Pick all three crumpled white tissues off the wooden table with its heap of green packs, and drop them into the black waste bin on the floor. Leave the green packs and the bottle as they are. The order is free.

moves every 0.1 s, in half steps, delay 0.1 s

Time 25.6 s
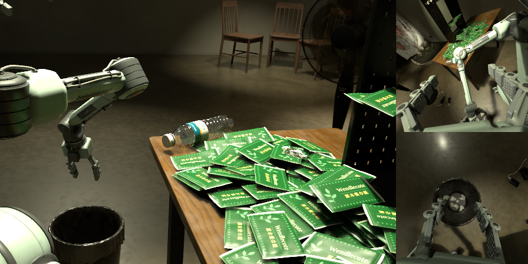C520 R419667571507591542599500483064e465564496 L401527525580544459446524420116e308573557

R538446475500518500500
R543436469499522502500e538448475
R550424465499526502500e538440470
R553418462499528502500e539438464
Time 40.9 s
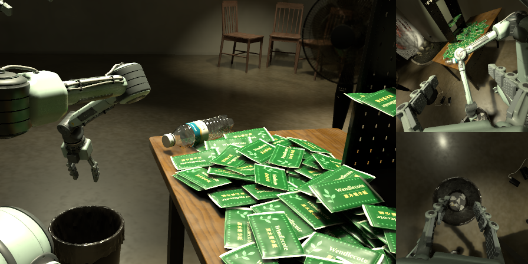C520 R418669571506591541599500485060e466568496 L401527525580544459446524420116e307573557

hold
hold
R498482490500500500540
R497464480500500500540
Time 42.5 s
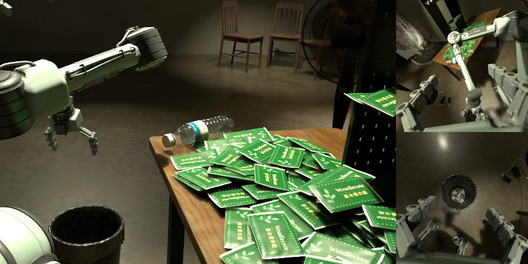C520 R415639554507591541599500485116e476545488 L401527525580544459446524420116e308573557

hold
hold
hold
hold
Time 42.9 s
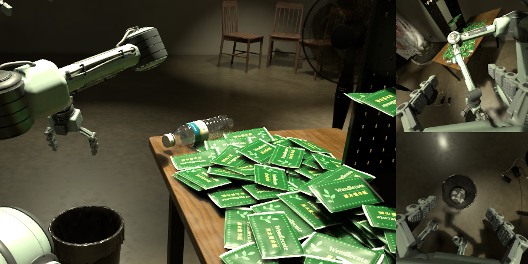C520 R415639554507591541599500485116e476545488 L401527525580544459446524420116e308573557

hold
hold
hold
hold
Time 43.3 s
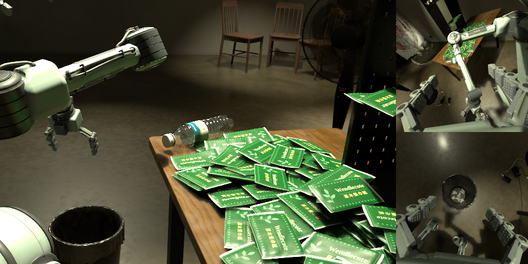C520 R415639554507591541599500485116e476545488 L401527525580544459446524420116e308573557

hold
hold
hold
hold
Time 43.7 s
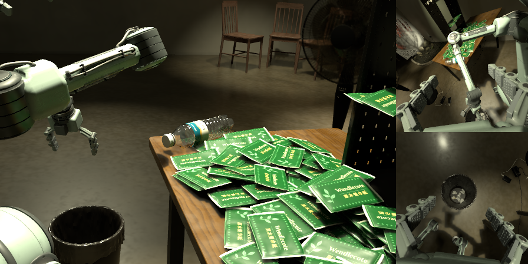C520 R415639554507591541599500485116e476545488 L401527525580544459446524420116e308573557

hold
hold
hold
hold
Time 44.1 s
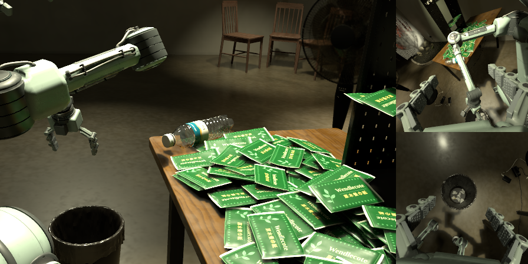C520 R415639554507591541599500485116e476545488 L401527525580544459446524420116e308573557

hold
hold
hold
hold
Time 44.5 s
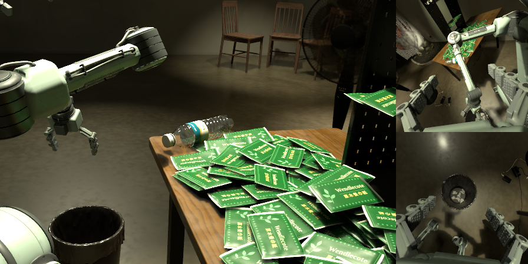C520 R415639554507591541599500485116e476545488 L401527525580544459446524420116e308573557

done
